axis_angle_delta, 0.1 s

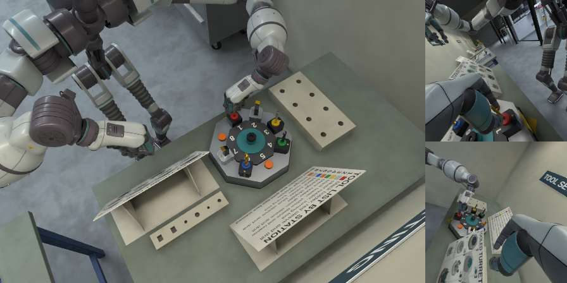R 600 -201 431, 1 0 -100, 64 77 1, 10, tips 21 37 153, 23 79 155, 9 55 93. L 578 209 162, -3 -13 -99, 25 96 -13, 6, tips 21 -38 153, 24 -78 155, 9 -53 88. Base. Camera 1031 -276 1164, -37 28 -89, 71 70 -7

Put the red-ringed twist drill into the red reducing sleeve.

right position: 0.0 0.0 0.0; thumb: 0.1 0.0 0.0; index: 0.0 0.0 0.0; middle: 0.0 0.0 0.0
left position: 0.0 0.0 1.3; gripper: 0.7; thumb: 0.0 0.0 0.0; index: 0.0 0.0 0.0; middle: 0.0 0.0 0.3
base: 0.0 0.0 0.0
